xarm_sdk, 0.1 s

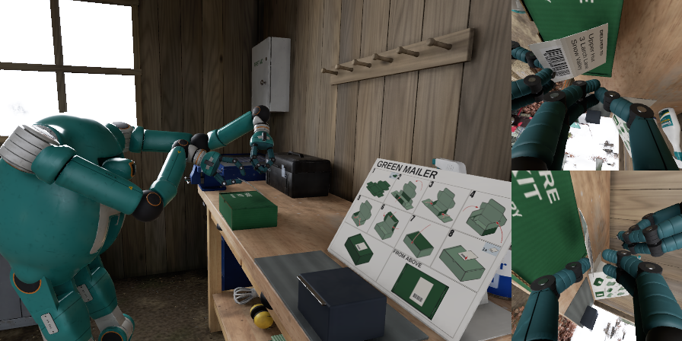R 531 135 165, 91 -4 -41, 41 11 91, 15, tips 0 -16 145, 12 15 146, -12 16 146. L 613 156 190, 5 -52 -85, 96 27 -11, 0, tips 0 6 144, 12 -4 146, -12 -3 146. Base. Camera 648 -1035 375, -5 99 -16, 100 5 1
right.set_servo_cartesian([531.0, 134.7, 165.2, 114.3, 6.7, 90.7])
right.set_gripper_position(99)
right.move_thumb(0.0, -16.4, 145.3)
right.move_index(11.5, 15.3, 146.2)
right.move_middle(-11.5, 15.6, 146.4)
left.set_servo_cartesian([612.7, 156.1, 190.3, -172.7, 30.6, 109.4])
left.set_gripper_position(0)
left.move_thumb(0.0, 5.6, 144.3)
left.move_index(11.5, -3.5, 145.8)
left.move_middle(-11.5, -2.8, 146.1)
base.move(0.0, 0.0, 0.0)

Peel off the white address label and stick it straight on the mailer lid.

right.set_servo_cartesian([527.6, 133.4, 148.7, 114.3, 6.6, 90.9])
right.set_gripper_position(106)
right.move_thumb(0.0, -17.4, 145.3)
right.move_index(11.5, 15.4, 146.2)
right.move_middle(-11.5, 15.7, 146.4)
left.set_servo_cartesian([612.8, 155.9, 189.4, -172.7, 30.6, 109.4])
left.move_thumb(0.0, 4.9, 144.3)
left.move_index(11.5, -2.9, 145.6)
left.move_middle(-11.5, -1.8, 145.7)
base.move(0.1, 0.0, 0.0)
